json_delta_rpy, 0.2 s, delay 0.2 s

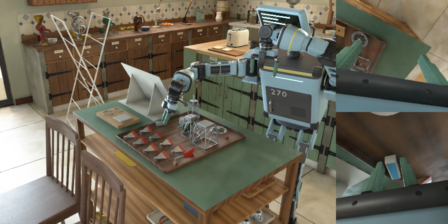R 608 -516 907, 27 -21 -94, 61 79 0, 31. L 360 -65 1216, 0 0 -100, 0 100 0, 110. Base. Camera 1931 539 1692, -72 -56 -40, -61 79 -1

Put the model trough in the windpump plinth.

{"right": {"position": {"x": 0.2, "y": 0.1, "z": 0.8}, "rotation": {"roll": 0.0, "pitch": 0.0, "yaw": 0.5}, "grip": 0.00}}
